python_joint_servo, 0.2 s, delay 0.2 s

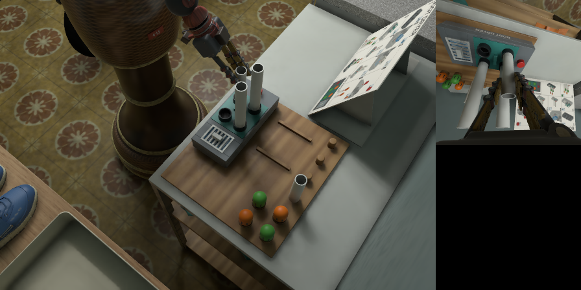R joints 2 -24 93 81 92 16 -118, 543 62 182, 49 26 -83, -48 88 -1, 30. Torso joints 418. Camera 1053 -411 1067, -38 28 -88, 64 76 -3
arm.servo_j([0.030, -0.418, 1.628, 1.413, 1.604, 0.279, -2.060])
arm.gripper.move(0.030)
torso.move(0.418)

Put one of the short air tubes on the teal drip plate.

arm.servo_j([0.031, -0.401, 1.686, 1.359, 1.676, 0.281, -2.136])
arm.gripper.move(0.025)
